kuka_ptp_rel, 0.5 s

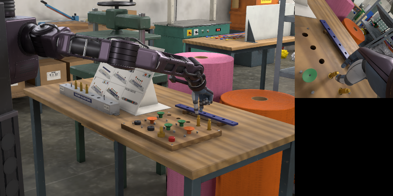R joints 111 97 -127 71 113 -41 -35, 375 -601 80, 0 0 -100, 100 -5 0, 12, tips 13 22 105, 13 57 106, 5 36 62, -8 34 55, -18 33 50. Torso joints 638. Base. Camera -1039 -1154 550, 85 46 -27, 48 -88 0

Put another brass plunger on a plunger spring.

PTP_REL {A1 -2.17, A2 -3.04, A3 -7.28, A4 -2.70, A5 10.67, A6 6.95, A7 -6.45}
GRIP(11.5)
